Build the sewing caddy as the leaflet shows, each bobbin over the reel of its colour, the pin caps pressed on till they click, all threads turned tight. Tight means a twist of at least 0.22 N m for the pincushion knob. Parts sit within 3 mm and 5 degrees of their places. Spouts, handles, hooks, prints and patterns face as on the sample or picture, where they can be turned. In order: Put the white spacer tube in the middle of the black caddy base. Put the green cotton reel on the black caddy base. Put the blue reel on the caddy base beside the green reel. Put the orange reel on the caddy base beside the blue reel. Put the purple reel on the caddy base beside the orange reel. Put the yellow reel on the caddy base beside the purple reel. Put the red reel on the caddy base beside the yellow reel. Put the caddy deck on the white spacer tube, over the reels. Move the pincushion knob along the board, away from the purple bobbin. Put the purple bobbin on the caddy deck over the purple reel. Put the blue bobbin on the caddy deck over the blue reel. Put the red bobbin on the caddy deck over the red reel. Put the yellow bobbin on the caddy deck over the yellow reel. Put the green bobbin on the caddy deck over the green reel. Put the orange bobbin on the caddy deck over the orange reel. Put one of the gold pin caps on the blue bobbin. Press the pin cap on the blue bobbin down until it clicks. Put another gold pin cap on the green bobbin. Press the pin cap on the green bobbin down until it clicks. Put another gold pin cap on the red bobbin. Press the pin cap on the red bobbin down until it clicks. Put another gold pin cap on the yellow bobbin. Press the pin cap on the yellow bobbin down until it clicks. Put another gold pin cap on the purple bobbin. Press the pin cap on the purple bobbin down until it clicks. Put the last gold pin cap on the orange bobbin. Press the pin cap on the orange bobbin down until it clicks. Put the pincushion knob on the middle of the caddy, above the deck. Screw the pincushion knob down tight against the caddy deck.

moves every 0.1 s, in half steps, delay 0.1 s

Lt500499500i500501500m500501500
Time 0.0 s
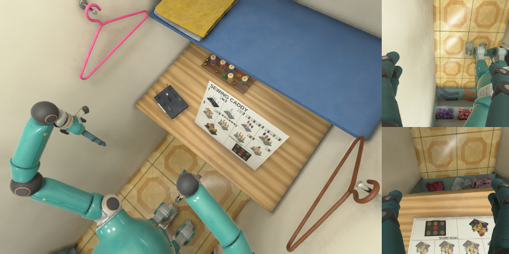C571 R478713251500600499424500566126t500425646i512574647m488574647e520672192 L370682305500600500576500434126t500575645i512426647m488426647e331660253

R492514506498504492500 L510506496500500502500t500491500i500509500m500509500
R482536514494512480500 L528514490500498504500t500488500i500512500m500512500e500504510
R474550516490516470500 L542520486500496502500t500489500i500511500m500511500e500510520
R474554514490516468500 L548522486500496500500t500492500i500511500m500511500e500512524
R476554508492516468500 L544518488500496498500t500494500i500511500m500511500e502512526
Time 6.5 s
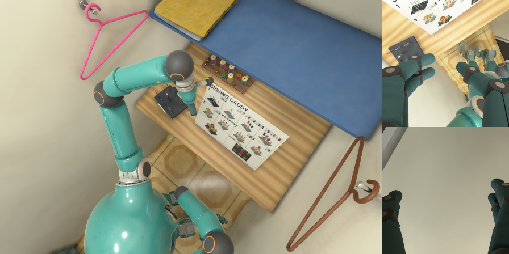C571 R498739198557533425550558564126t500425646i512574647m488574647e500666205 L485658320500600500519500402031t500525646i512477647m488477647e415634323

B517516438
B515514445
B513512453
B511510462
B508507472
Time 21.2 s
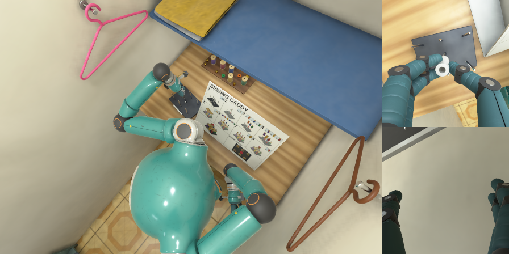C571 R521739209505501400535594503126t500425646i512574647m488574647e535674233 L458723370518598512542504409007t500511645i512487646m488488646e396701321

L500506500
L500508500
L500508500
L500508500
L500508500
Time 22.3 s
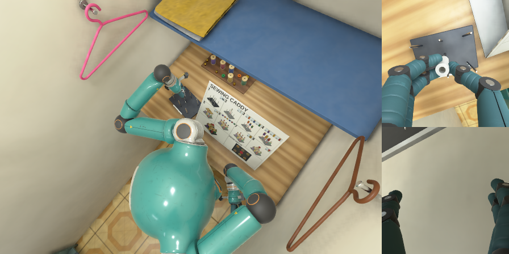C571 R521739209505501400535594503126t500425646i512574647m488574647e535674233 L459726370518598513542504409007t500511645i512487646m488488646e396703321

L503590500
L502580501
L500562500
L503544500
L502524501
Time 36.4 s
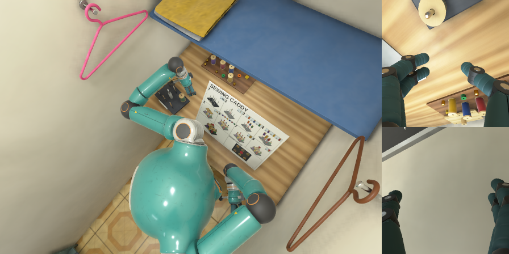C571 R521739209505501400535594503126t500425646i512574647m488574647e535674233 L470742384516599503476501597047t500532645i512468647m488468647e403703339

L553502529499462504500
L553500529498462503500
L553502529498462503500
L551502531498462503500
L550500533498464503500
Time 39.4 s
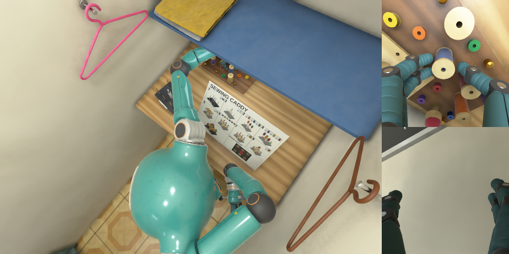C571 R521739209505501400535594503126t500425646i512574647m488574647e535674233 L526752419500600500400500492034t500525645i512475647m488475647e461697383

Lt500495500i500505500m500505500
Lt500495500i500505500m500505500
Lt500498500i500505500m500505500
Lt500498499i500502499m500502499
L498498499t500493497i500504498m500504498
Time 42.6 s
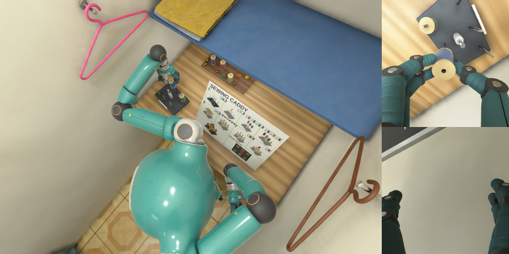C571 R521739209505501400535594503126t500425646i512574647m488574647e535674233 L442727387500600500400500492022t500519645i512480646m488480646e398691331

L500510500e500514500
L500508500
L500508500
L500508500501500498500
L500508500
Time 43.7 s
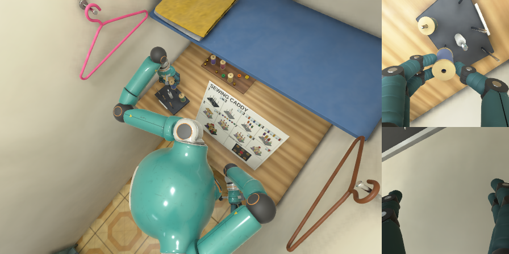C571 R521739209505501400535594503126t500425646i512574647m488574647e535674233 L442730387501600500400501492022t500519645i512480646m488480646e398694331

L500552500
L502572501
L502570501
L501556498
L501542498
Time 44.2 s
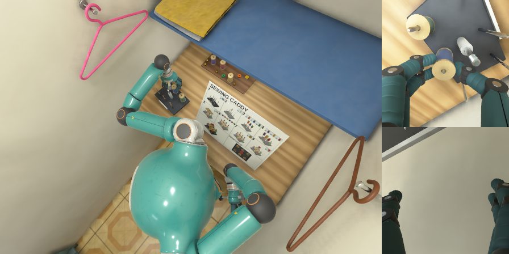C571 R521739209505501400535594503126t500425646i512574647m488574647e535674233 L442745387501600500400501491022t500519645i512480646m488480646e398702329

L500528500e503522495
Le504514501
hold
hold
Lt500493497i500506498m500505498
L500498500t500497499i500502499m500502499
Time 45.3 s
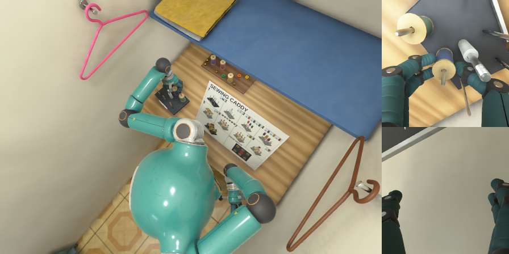C571 R521739209505501400535594503126t500425646i512574647m488574647e535674233 L442749387501600500400501492027t500522645i512477646m488478646e399706328

L507454505502504501500i500492500m500492500
L532462527504512501500t500507500
L562482551507520500500
L576496563507524500500
L577504564507524500500
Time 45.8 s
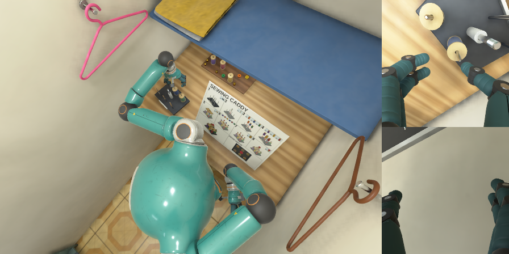C571 R521739209505501400535594503126t500425646i512574647m488574647e535674233 L447741391501600502400501498046t500532645i512469646m488469646e401701337

L577506564508524499500
L576504563511524498500e551508567
L575506564511524498500
L576508565509526497500
L575506564509526497500
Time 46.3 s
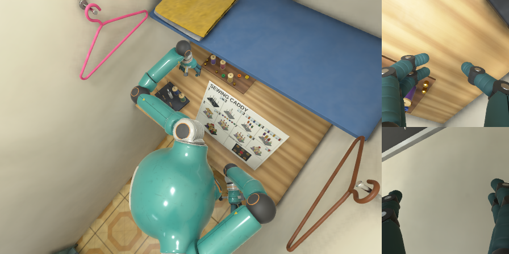C571 R521739209505501400535594503126t500425646i512574647m488574647e535674233 L470743411503599510403501523047t500532645i512468646m488469646e415701357

L575504564509524497500
L575504564509524497500
L576504565509524497500
L576500563508524496500
L576498563508524496500
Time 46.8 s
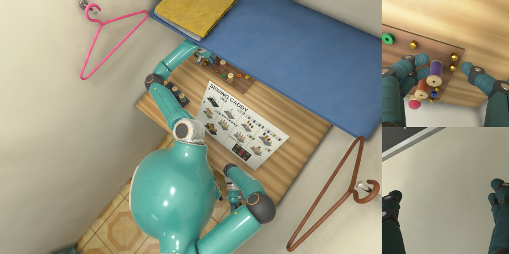C571 R521739209505501400535594503126t500425646i512574647m488574647e535674233 L491744429509598516411500546047t500532645i512468646m488469646e432701371

L574498559508524496500
L569500555508522496500
L554502545508516496500
L535504530505510496500
L517504514
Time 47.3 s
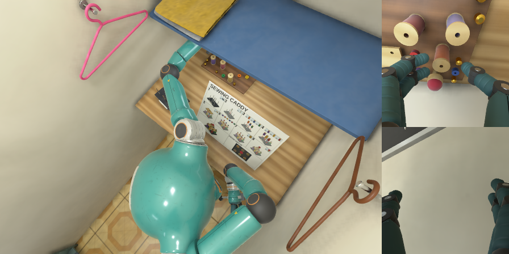C571 R521739209505501400535594503126t500425646i512574647m488574647e535674233 L510744444516597519422500563047t500532645i512468646m488469646e450699380

hold
hold
L500500500
L500502500t500496500i500504500m500504500
L501518498t500495500i500505500
L501534498t500495500m500504500
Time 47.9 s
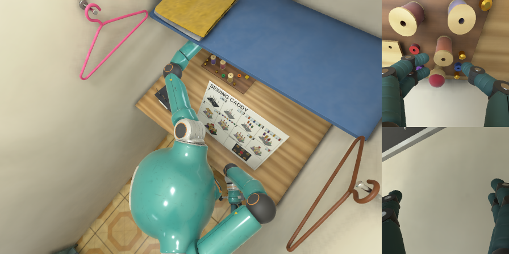C571 R521739209505501400535594503126t500425646i512574647m488574647e535674233 L512745446517597520423500564045t500532645i512469646m488470646e452699381

L501538498t500495500i500505500m500504500
L500532500t500495500i500505500m500504500
L500518500t500495500i500505500m500504500
Lt500495500i500505500m500504500
Lt500495500i500505500m500504500
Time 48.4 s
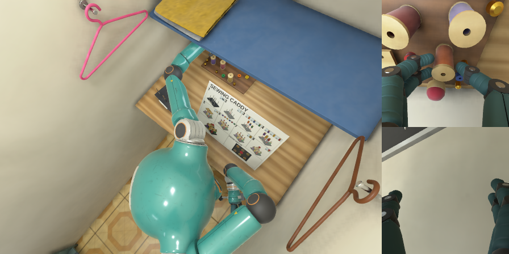C571 R521739209505501400535594503126t500425646i512574647m488574647e535674233 L513753446517597520423500564030t500524645i512477646m488476646e452702380

Lt500495500i500505500m500504500
Lt500499500i500501500m500499500
Lt500496498i500503499m500502499
L497496500t500492497i500506498m500506498
L488478504t500489496i500508497m500509498e497498500
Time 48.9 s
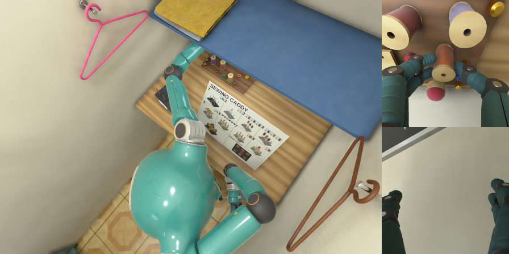C571 R521739209505501400535594503126t500425646i512574647m488574647e535674233 L513753446517597520423500564025t500521646i512479647m488478646e452702380

L472462509m500508498
L442468520i500508497m500508498
L413484530i500508498
L401494533
L400494528502502501500
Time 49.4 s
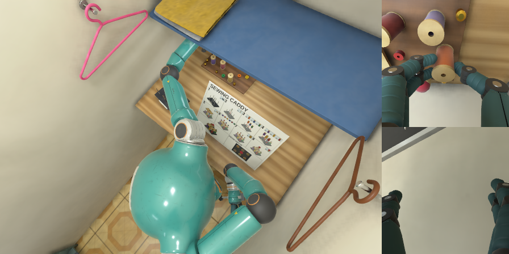C571 R521739209505501400535594503126t500425646i512574647m488574647e535674233 L500747450517597519423501564023t500520645i512480646m488479646e447700379

L399492512502508501500
L398490492500516500500
L404488467500524500500e430504461
L413484447502528501500e424506455
L424482430499530502500e422502443
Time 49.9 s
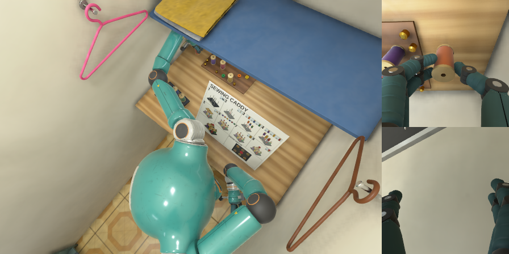C571 R521739209505501400535594503126t500425646i512574647m488574647e535674233 L473744450519596518431500573023t500520645i512480646m488479646e433699372

L433480421499530502500e428500442
L438476420500530500500
L438476420498530499500
L437474422498532499500
L437470422500532500500
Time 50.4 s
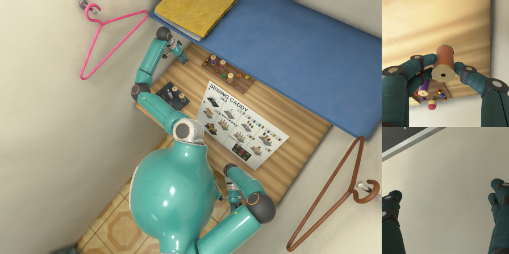C571 R521739209505501400535594503126t500425646i512574647m488574647e535674233 L455738429523597512454500589023t500520645i512480646m488479646e413699355

L440468422499530502500e457494436
L440468422497530500500
L442468426498530499500
L446472431500526500500
L460486445499518502500
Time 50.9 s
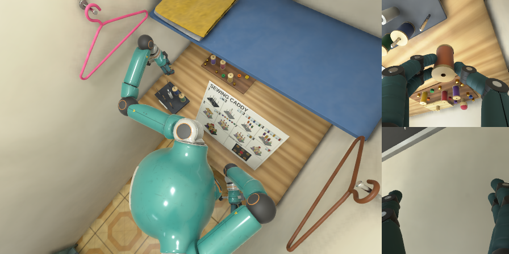C571 R521739209505501400535594503126t500425646i512574647m488574647e535674233 L440730410525597506479500598023t500520645i512480646m488479646e401696338

L474498464497510500500
L489502485
hold
L500500500
hold
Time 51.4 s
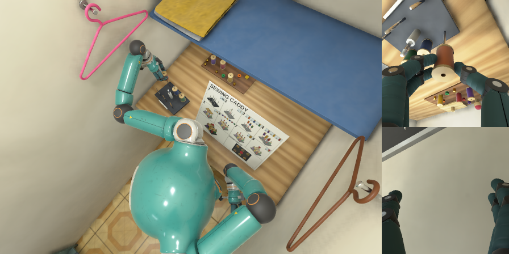C571 R521739209505501400535594503126t500425646i512574647m488574647e535674233 L432727399526597502491500600023t500520645i512480646m488479646e398695330

hold
L500504500497500500500
L500508500494502501500
L500508500
L500508500
L500508500
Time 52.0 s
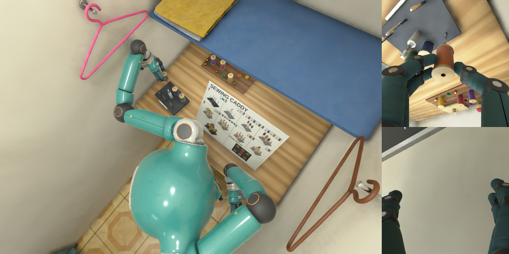C571 R521739209505501400535594503126t500425646i512574647m488574647e535674233 L432728399525597499492503600023t500520645i512480646m488479646e398695331

L500508500
L500508500
L500508500
L502506501
hold
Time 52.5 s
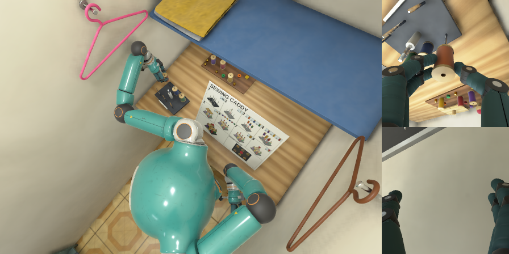C571 R521739209505501400535594503126t500425646i512574647m488574647e535674233 L432731399525597499492503600023t500520645i512480646m488479646e398696331

L500500500
hold
L500504500e501512498
L500534500
L500564500
L500572500
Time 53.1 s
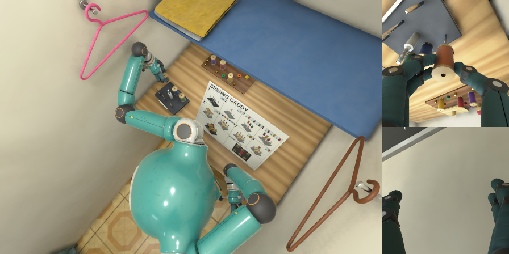C571 R521739209505501400535594503126t500425646i512574647m488574647e535674233 L432734399525597499492503600023t500520645i512480646m488479646e398699331

L500564500
L500550500
L500536500
L501518498
L500506500
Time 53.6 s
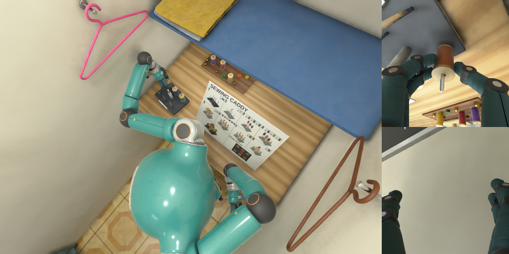C571 R521739209505501400535594503126t500425646i512574647m488574647e535674233 L432749399525597499492503600023t500520645i512480646m488479646e399707328

hold
hold
L500498500t500493497i500506498m500506498
L500496500t500497499i500502499m500502499
Lt500501500i500499500m500499500
L500496500t500502500i500498500m500498500
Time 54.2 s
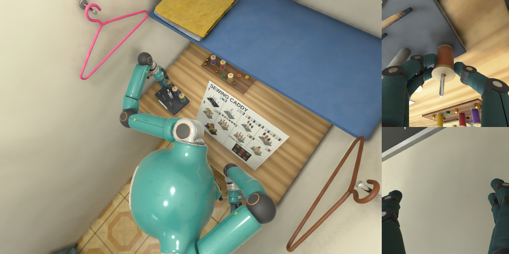C571 R521739209505501400535594503126t500425646i512574647m488574647e535674233 L432750399525597499492503600024t500520645i512480646m488479646e399707328

L500496500t500503500i500497500m500497500
L500492500t500504500i500496500m500496500e501506498
L500470500t500510500i500490500m500491500
L509448504501500498500m500493500
L542456524502504494500i500494500
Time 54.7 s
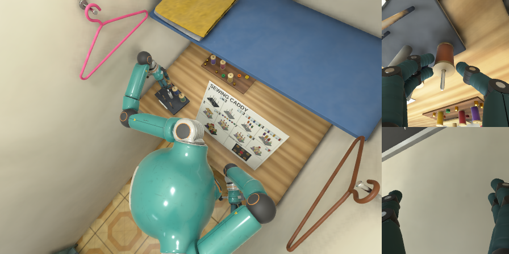C571 R521739209505501400535594503126t500425646i512574647m488574647e535674233 L432747399525597499492503600035t500526645i512475647m488473646e399707329

L574480544501508491500
L593498555500510490500
L595506556501510488500e545520575
L596508555501510488500e548520570
L594508554502510490500e549512566
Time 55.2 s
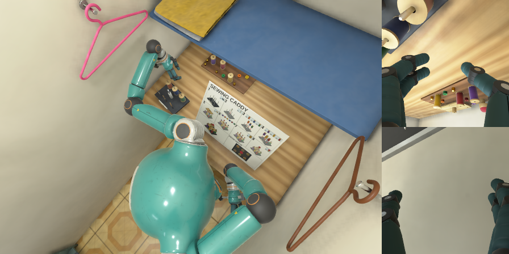C571 R521739209505501400535594503126t500425646i512574647m488574647e535674233 L451741410533595498499502600046t500532645i512469647m488469646e406706344

L593508555502510490500e555510565
L595508556501510488500e564512566
L595510556501510488500
L595508556502510490500
L592508554502510490500
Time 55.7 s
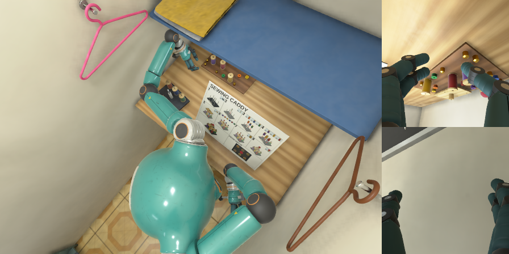C571 R521739209505501400535594503126t500425646i512574647m488574647e535674233 L477744426542590495509502600046t500532645i512469647m488469646e423708363

L587506551500510490500
L571506542500506493500
L551504531502504494500
L526502516
hold
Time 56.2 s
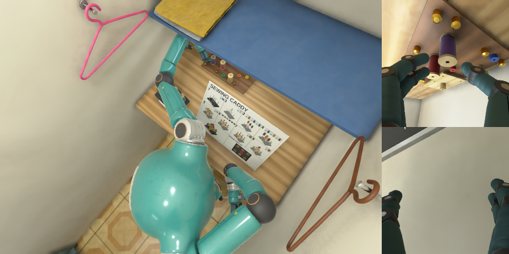C571 R522739209505501400535594503126t500425646i512574647m488574647e535674233 L498746438549587491517500599046t500532645i512469647m488469646e442707375

L500500500
L499500502500500500500
hold
hold
L500518500t500496500i500504500m500504500
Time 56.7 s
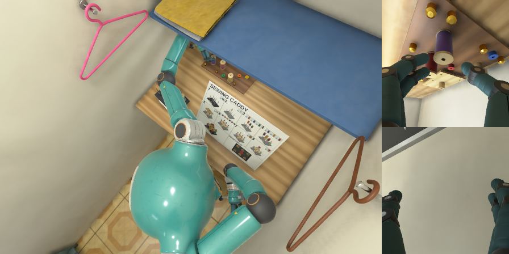C571 R521739209505501400535594503126t500425646i512574647m488574647e535674233 L499746439549587491517500598046t500532645i512469647m488469646e443707376

L500536500i500505500e503522495
L500538500t500495500i500505500m500504500e505526493
L500532500t500495500i500505500m500504500
L500518500t500496500i500505500m500504500
Lt500496500i500505500m500504500
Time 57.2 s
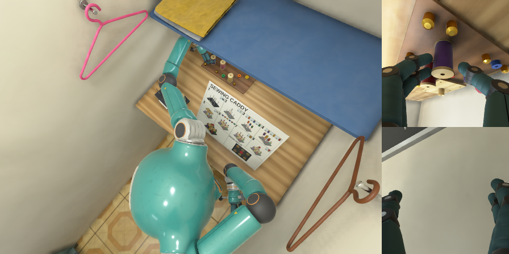C571 R521739209505501400535594503126t500425646i512574647m488574647e535674233 L499753439549587491518500598036t500527645i512474647m488473646e444711375

Lt500496500i500505500m500504500
Lt500496500i500505500m500504500
Lt500496500i500505500m500504500
Lt500501500i500501500m500504500
L498496499t500497499i500502499m500501500
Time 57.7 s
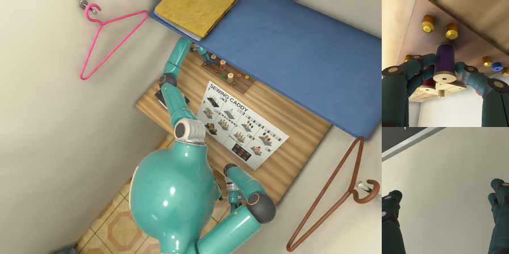C571 R521739209505501400535594503126t500425646i512574647m488574647e535674233 L499754439549587491517500598026t500522646i512480647m488478646e444712375

L489476492500496500500t500493498i500505498m500504499
L475454483500492500500t500488496i500508497m500506498
L450448467500486500500m500507498
L426452453498480499500t500490497i500508498m500509497
L414458445498476499500e411502438
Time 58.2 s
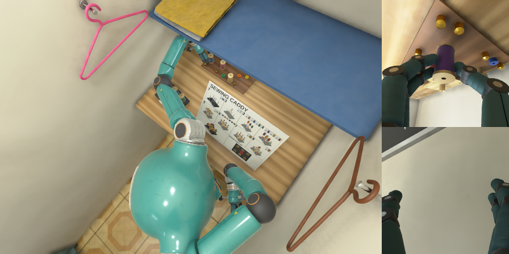C571 R521739209505501400535594503126t500425646i512574647m488574647e535674233 L494746435549587495511500599023t500520645i512482646m488479647e435709371

L414460445498476499500e419506434
L417464444500478500500i500507498
L415466443500478500500
L412466444498476499500
L412470444498476499500
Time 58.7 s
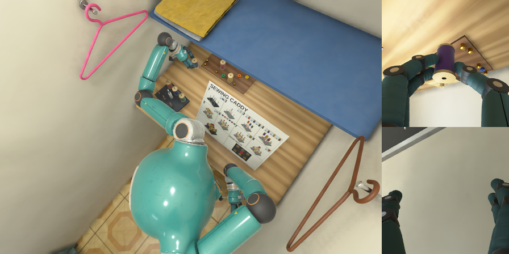C571 R521739209505501400535594503126t500425646i512574647m488574647e535674233 L470735420549587506489499599023t500520645i512483646m488479646e413709352

L412474444498478499500e455500422
L412476444497478500500
L412480444497478500500
L411484443500478500500
L409488441500476500500
